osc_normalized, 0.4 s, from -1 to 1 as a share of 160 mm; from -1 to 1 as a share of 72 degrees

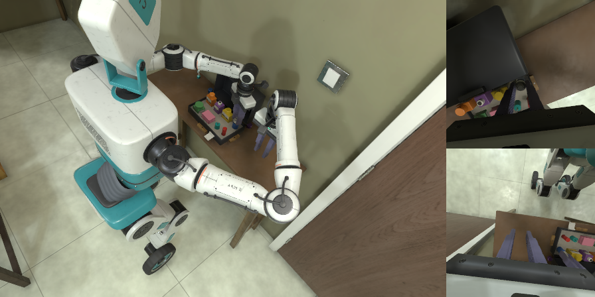R 368 -334 198, 0 0 -100, 4 100 0, 30. L 494 -115 84, 1 0 -100, -33 -94 0, 28. Base. Camera -204 -559 980, 48 33 -81, 71 -69 14

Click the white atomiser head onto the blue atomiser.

[0.000, 0.000, 0.000, 0.000, 0.000, 0.000, 0.54, 0.001, -0.002, -0.061, 0.000, 0.000, 0.000, 1.00, 0.000, 0.000, 0.000]
